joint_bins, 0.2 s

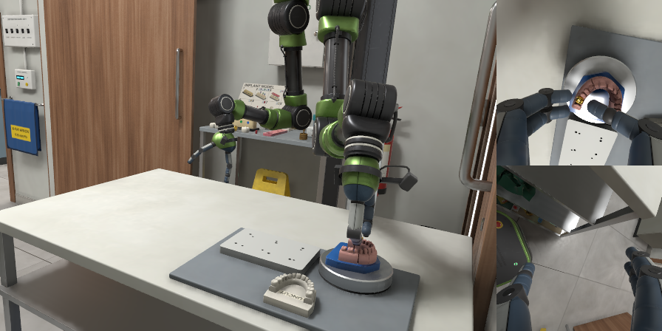R joints -18 -17 121 18 -110 28, 376 -90 -13, 47 14 -87, 88 -18 44, 126, tips 0 -75 146, 12 74 147, -12 74 147. L joints 74 13 102 7 -84 161, 215 693 64, -14 -9 -99, 56 82 -15, 20, tips 0 19 129, 12 -18 131, -12 -19 131. Torso joints 659. Base. Camera 552 1257 334, -22 -95 -23, -97 22 6

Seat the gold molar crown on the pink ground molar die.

128 128 128 128 128 128 255 128 128 128 128 128 128 128 128 128 128 130 133 128 122 129 39 128 128 128 128 128 127 128 128 128 128 128 128 128
